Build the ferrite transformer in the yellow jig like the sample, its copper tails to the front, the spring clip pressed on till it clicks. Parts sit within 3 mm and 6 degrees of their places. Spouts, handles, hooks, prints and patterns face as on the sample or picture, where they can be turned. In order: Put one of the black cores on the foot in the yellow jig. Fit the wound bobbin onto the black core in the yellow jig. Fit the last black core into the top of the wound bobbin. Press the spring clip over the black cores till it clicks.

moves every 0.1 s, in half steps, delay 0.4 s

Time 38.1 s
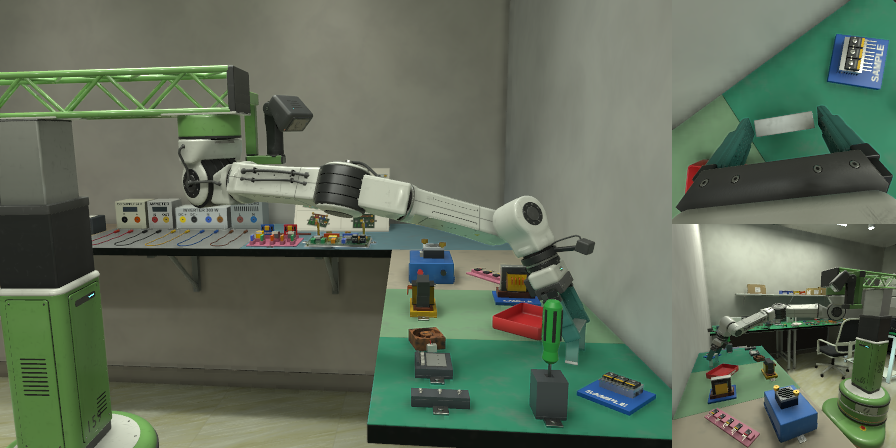C510 R613601493541588474446500416089e505532508

hold
hold
hold
R496474504
R488450512500498500500
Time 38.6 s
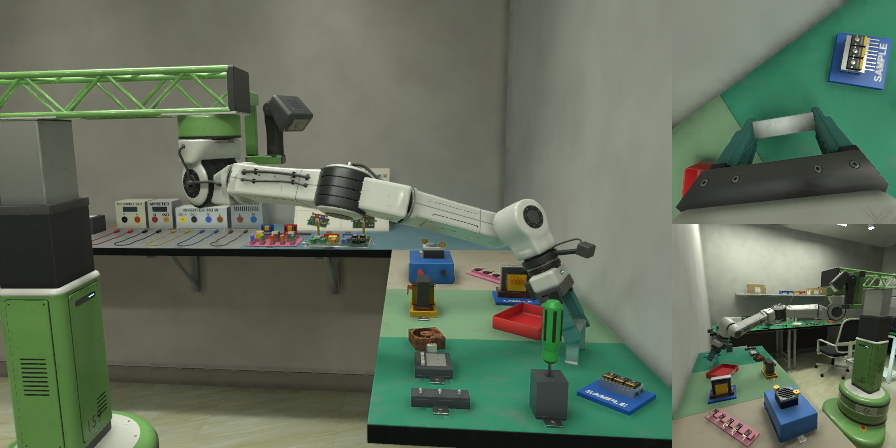C510 R613601492541588474446500416073e505534508

R471440535500492500500e469442465
R451450557500488500500e459436455
R438460570500486500500
R432472576500486502500
R430480580500486502500
R430484582500484500500
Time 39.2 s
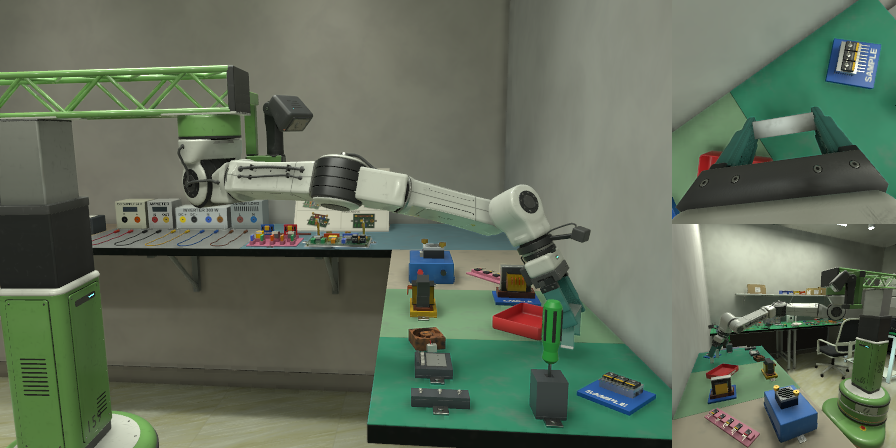C510 R611593496542587475448500414073e502527504

R432484580502484500500e472470481
R432484580502486502500e474466487
R430484582502486502500
R430484580500484500500
R432482580500484500500
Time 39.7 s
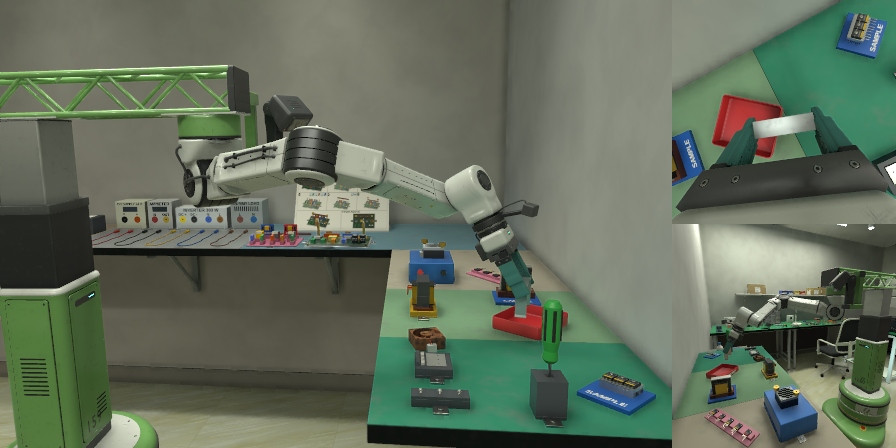C510 R593586516545587480460499408073e490515494

R432484582500486502500
R432484582500486502500e496476504
R432484582500484500500e498476506
R430486580502486500500e500480508
R434492576502486502500
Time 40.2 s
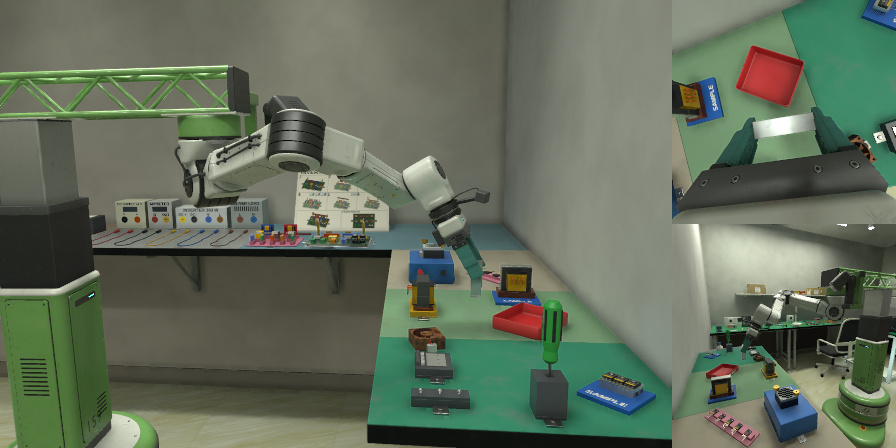C510 R575581537547587486473500404073e484508491

R447500559500490502500
R463510541
R483510522
R494504508
hold
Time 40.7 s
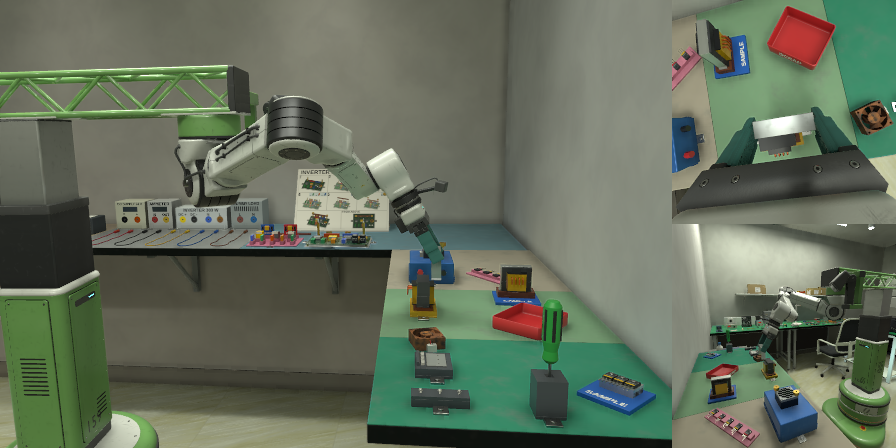C510 R557578558548587493486500401073e484503493

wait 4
R500500498
hold
hold
hold
R500504502
